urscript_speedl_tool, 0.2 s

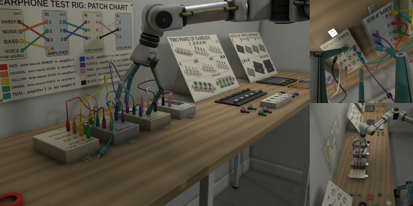R -76 256 964, -27 96 5, -95 -28 15, 99, tips 0 -56 198, 48 28 200, -48 28 199. Base. Camera 318, 0 25 97, 100 0 0

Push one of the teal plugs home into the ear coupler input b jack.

speedl(in_tool([0.001, 0.006, -0.029, 0.64, -0.01, 0.00]), a=5)
rq_move(90)
set_thumb([0.000, 0.000, 0.000])
set_index([0.000, 0.000, 0.000])
set_middle([0.000, 0.000, 0.000])
set_base([-0.002, 0.000, 0.00])
